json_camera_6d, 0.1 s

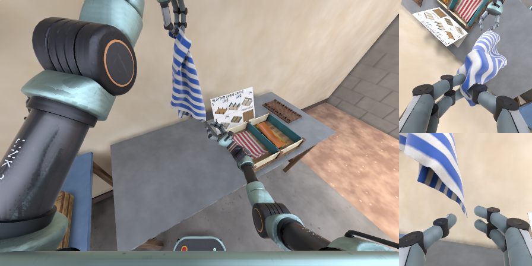R 64 -36 764, -69 -67 27, 70 -53 48, 26, tips 0 -22 146, 12 21 147, -12 21 147. L -72 -340 444, 11 36 93, -42 86 -28, 0, tips 0 7 145, 12 -7 145, -12 -4 147. Base. Head 0 48. Camera 852, 0 -67 -74
{"right": {"position": [0.064, -0.036, 0.764], "rotation": [0.176, -0.519, -0.836, 0.699, -0.532, 0.478], "gripper": 0.026, "thumb": [0.000, -0.022, 0.146], "index": [0.012, 0.021, 0.147], "middle": [-0.012, 0.021, 0.147]}, "left": {"position": [-0.072, -0.340, 0.444], "rotation": [0.900, 0.362, -0.243, -0.423, 0.860, -0.285], "gripper": 0.000, "thumb": [0.000, 0.007, 0.145], "index": [0.012, -0.007, 0.145], "middle": [-0.012, -0.004, 0.147]}, "base": [0.000, 0.000, 0.000], "head": [-0.001, 0.838]}

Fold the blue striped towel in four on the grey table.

{"right": {"position": [0.058, -0.040, 0.766], "rotation": [0.176, -0.519, -0.836, 0.699, -0.532, 0.478], "gripper": 0.026, "thumb": [0.000, -0.022, 0.145], "index": [0.012, 0.021, 0.147], "middle": [-0.012, 0.021, 0.147]}, "left": {"position": [-0.072, -0.340, 0.444], "rotation": [0.900, 0.362, -0.243, -0.423, 0.860, -0.284], "gripper": 0.000, "thumb": [0.000, -0.022, 0.126], "index": [0.012, 0.014, 0.134], "middle": [-0.012, 0.019, 0.134]}, "base": [0.000, 0.000, 0.000], "head": [-0.001, 0.838]}
